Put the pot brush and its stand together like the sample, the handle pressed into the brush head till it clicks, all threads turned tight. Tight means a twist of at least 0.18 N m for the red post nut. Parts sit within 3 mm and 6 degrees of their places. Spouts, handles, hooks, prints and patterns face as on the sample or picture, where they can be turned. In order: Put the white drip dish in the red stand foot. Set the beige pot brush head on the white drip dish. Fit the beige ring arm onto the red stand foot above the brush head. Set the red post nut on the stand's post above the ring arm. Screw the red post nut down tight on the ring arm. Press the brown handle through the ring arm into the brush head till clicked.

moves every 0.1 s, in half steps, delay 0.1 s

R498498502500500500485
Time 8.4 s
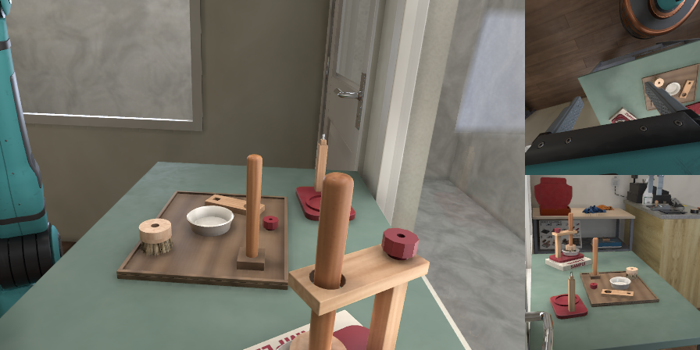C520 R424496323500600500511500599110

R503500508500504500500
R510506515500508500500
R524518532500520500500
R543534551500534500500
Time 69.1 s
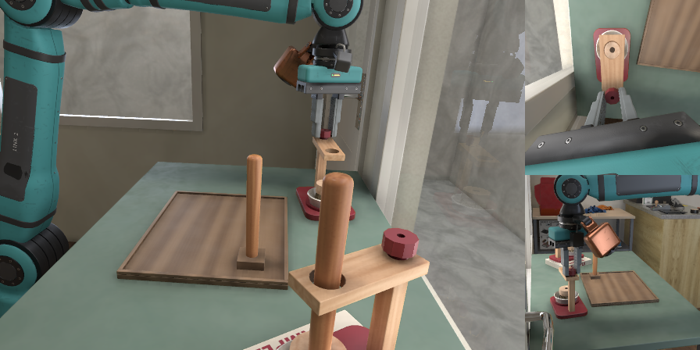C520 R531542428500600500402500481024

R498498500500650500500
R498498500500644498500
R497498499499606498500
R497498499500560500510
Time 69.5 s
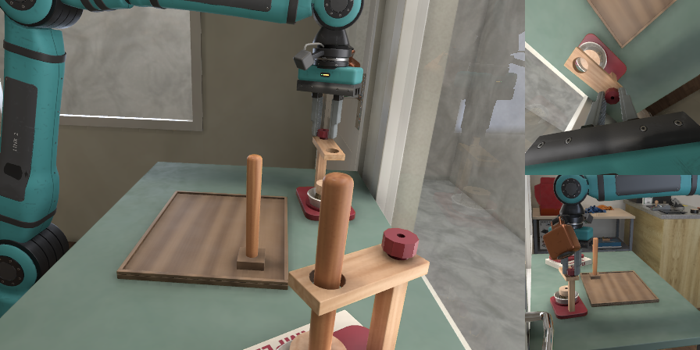C520 R531542428500600500419500558023

R497498500500522500509
hold
hold
hold
hold
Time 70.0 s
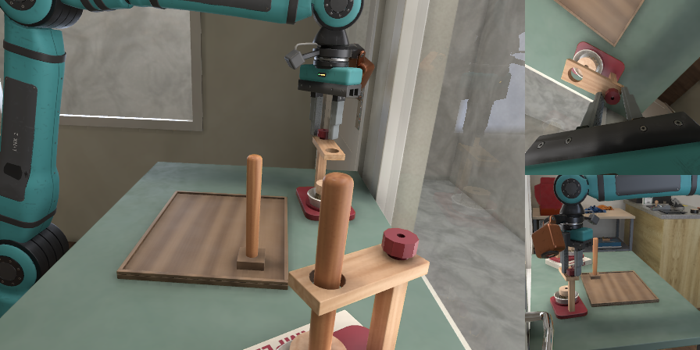C520 R531542428500600500430500571032

R497498500500454500500
R497498500500408500500
R497498500500370500500
R498496501500356500500
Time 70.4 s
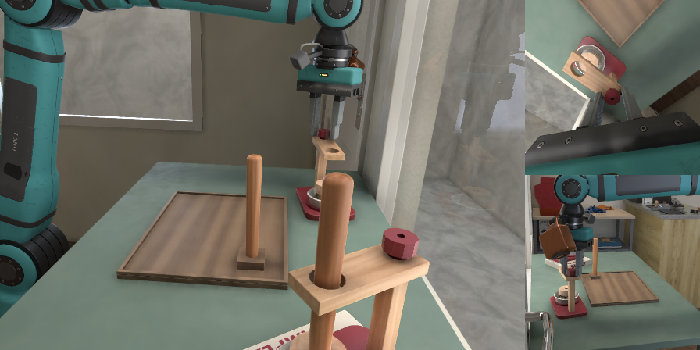C520 R531542428500600500413500550032

R498496501500352500500
R498496500500350500500
R498498500500348500500
R498498500500348500500
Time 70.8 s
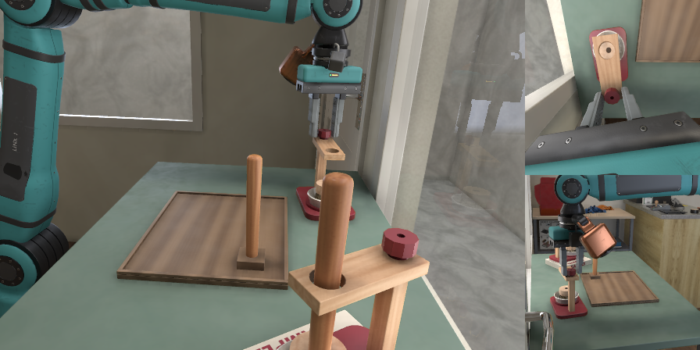C520 R531542428500600500404500472032

R500498500500348500500
R500498500500358500500
R499498501500396500500
R498498501500440500500
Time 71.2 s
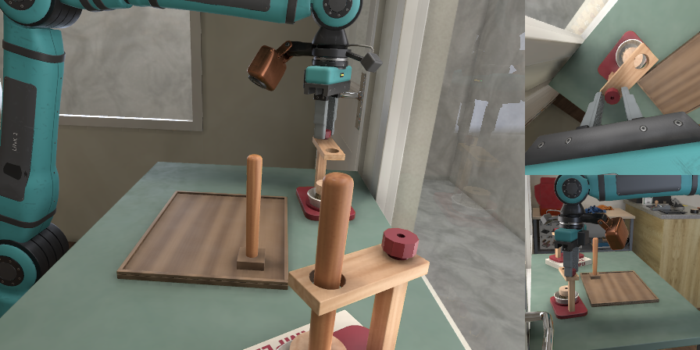C520 R531542428500600500454500411032

hold
R497498499498494501489
hold
hold
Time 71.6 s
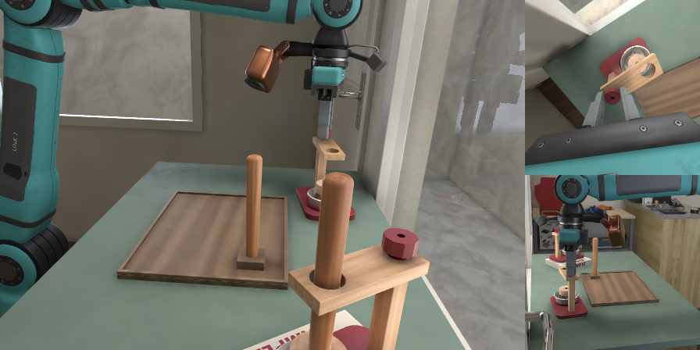C520 R531542428500600500471500404025

R498498501500502500494
R498498501500508500500
R498498501500546500500
R498498501500590500500
R498498501500628500500
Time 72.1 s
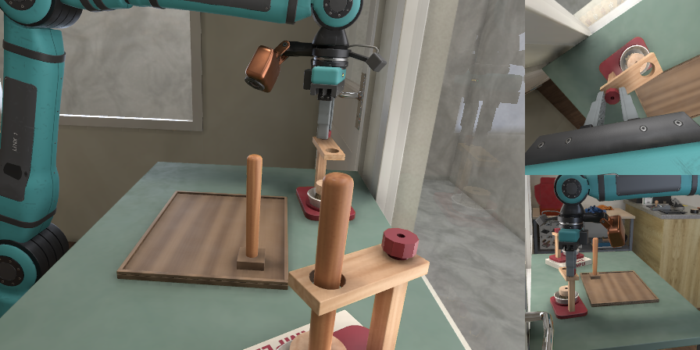C520 R531542428500600500465500406025

R497498499500644500500
R497498500500648500500
R497498500500650500500
R497498501500650500500
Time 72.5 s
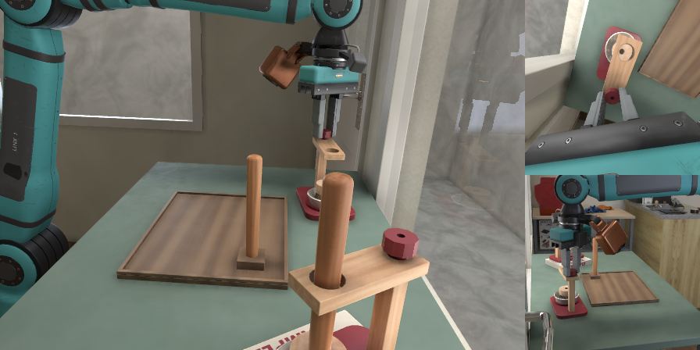C520 R531542428500600500412500453025

R498496499500650500500
R498496500500650500500
R498496500500642500500
R498496501500604500500
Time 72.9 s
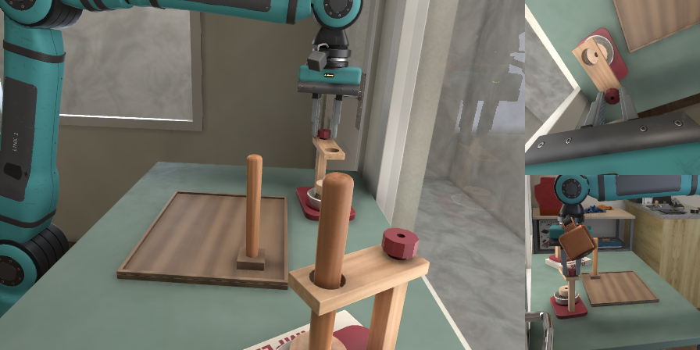C520 R531542428500600500405500532025

R497496499500560500510
R497496500500524500507
hold
hold
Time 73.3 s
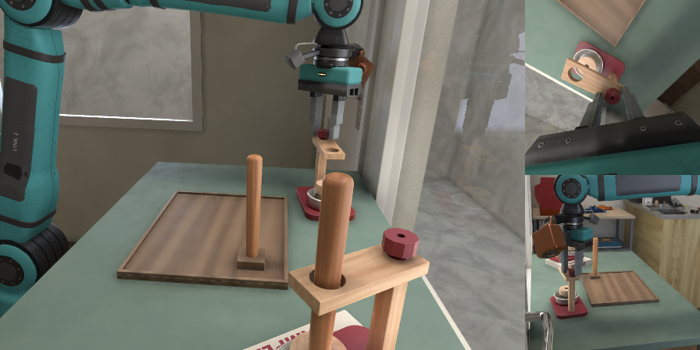C520 R531542428500600500430500571032

R499498501500492500500
R499498501500454500500
R499498501501408499500
R497498500501372499500
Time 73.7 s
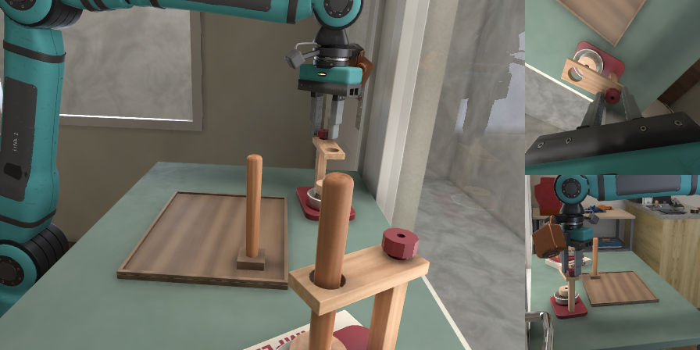C520 R531542428500600500427500568032

R497498500500356500500
R497498499500352500500
R498498500500350500500
R498498500500350500500
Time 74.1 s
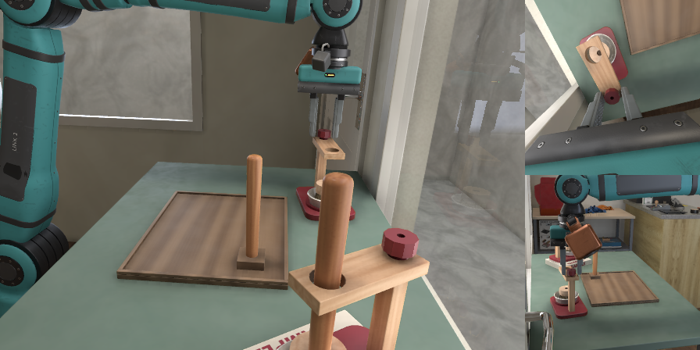C520 R531542428500600500400500502032

R498498500500350500500
R498498499498350499500
R500498500500356500500
R499498501500394500500
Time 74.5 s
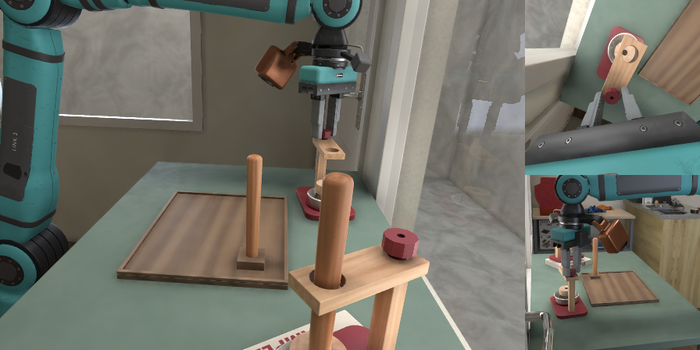C520 R531542428500600500430501428032

hold
R498498501498478501500
R498496501498494501489
hold
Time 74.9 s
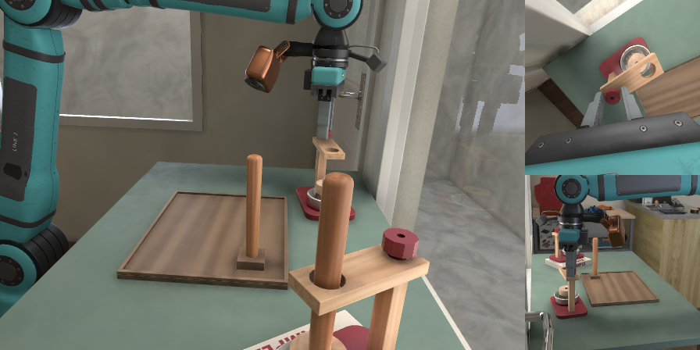C520 R531542428500600501470501405032

hold
hold
R498496501500508500495
R498496501500546500500
R498496501500590500500
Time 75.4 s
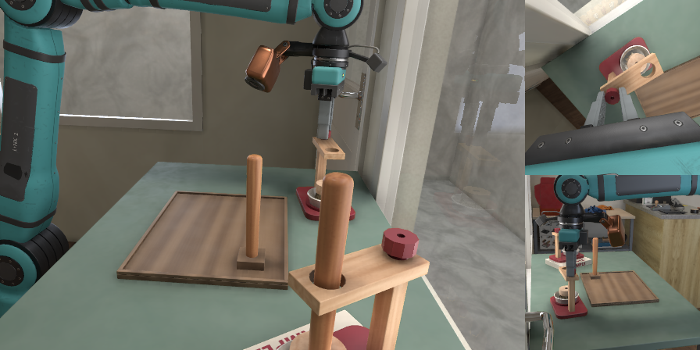C520 R531542428500600500469500405024

R498496501499628498500
R497496499499644498500
R497496500500648500500
R497496500501650498500
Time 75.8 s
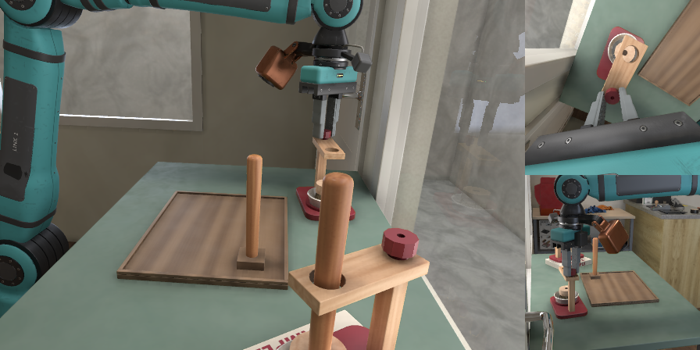C520 R531542428500600500417500444024

R497496501501650498500
R498496499501650498500
R498496500500650498500
R498496500500644498500
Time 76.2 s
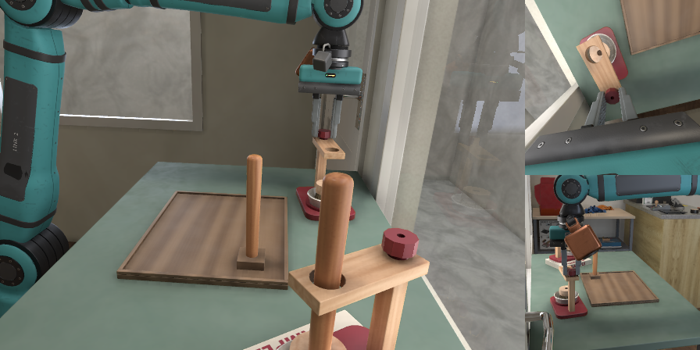C520 R531542428500600500402500522023

R497496499500606500500
R497496499500560500510
R497496500502522499509
hold
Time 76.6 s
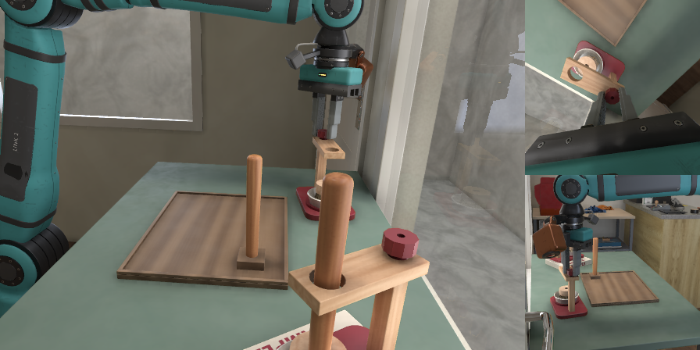C520 R531542428500600500429500571023

hold
R497496500500500500500
hold
hold
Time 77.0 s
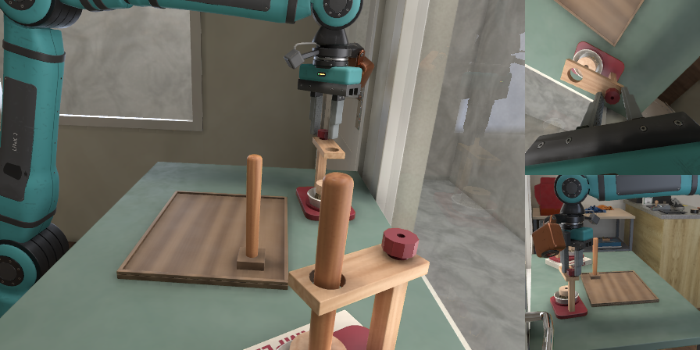C520 R531542428500600500430500571032

hold
R497498500499454499500
R497498500499408499500
R497498500500368500500
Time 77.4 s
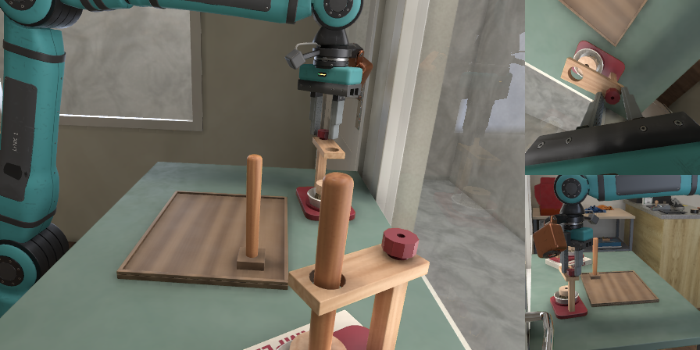C520 R531542428500600500424500564032

R498498501500354500500
R500498500500350500500
R500498500500350500500
R498498500500350500500
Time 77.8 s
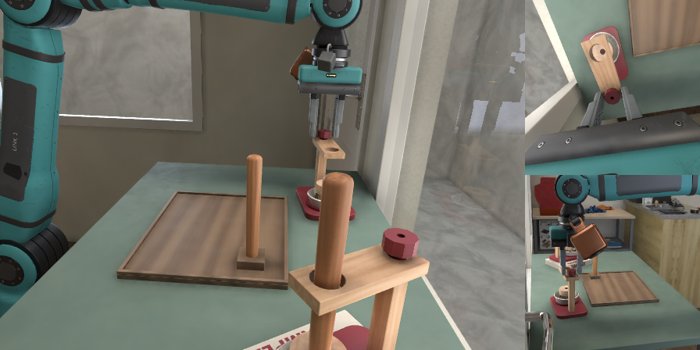C520 R531542428500600500400500492032

R498498500500350500500
R497498501500350500500
R497496501499356502500
R497496500499396501500
